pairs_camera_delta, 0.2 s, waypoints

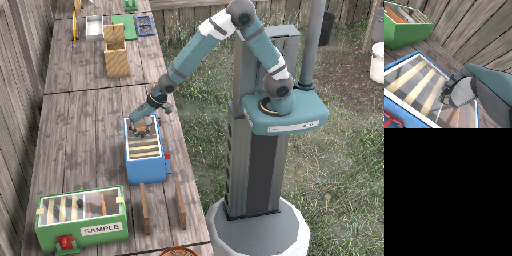R -193 23 1731, 2 80 60, -99 9 -10, 9, tips 16 32 124, 21 56 126, 4 57 125. Base. Camera 1222, -1 -79 -62

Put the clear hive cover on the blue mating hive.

position x=-1 y=+0 z=+1 grip=+1 thumb thumb_x=+0 thumb_y=-2 thumb_z=+0 index index_x=+0 index_y=+0 index_z=+0 middle middle_x=+0 middle_y=+0 middle_z=+0 | base forward=+0 left=+0 turn_left=+0.0
